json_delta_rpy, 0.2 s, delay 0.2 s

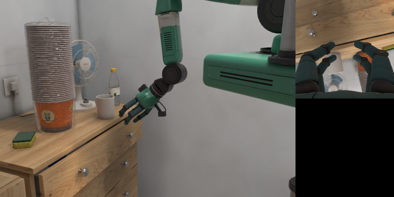R 552 190 174, 55 45 -71, -49 86 16, 43, tips 18 -30 147, 18 30 147, -18 30 147, -18 -30 147. Camera -362 634 496, 84 -49 -24, -50 -87 0

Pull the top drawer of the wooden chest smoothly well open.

{"arm": {"position": {"x": 25.0, "y": -26.6, "z": -30.7}, "rotation": {"roll": 1.8, "pitch": -6.5, "yaw": 1.1}}}
